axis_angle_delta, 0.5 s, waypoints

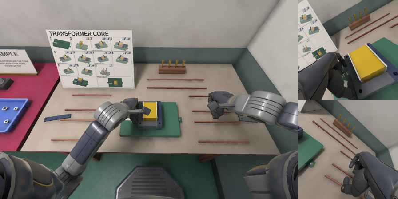R 382 -271 113, 0 0 -100, 100 0 0, 16, tips 17 25 107, 17 69 107, 7 44 74, -10 40 66, -21 39 59. L 391 55 58, 0 -21 -98, -100 2 0, 28, tips 16 -17 107, 16 -76 108, 6 -44 74, -10 -41 65, -21 -39 59. Base. Head 0 55. Camera 104 -1 591, 57 0 -82, 0 -100 0

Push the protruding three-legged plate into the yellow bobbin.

right position: 0.0 0.0 0.0; gripper: 1.6; thumb: 0.0 0.0 0.0; middle: 0.0 0.0 -0.1; ring: 0.0 0.0 0.0; little: 0.0 0.0 0.0
left position: 0.0 2.1 0.2; rotation: 0.23 0.19 0.95 0.5; gripper: 2.0; thumb: 0.1 -0.5 0.0; index: 0.1 0.5 0.0; middle: 0.0 0.0 0.0; ring: 0.0 0.0 0.0; little: 0.1 0.0 -0.1
base: 0.0 0.0 0.0
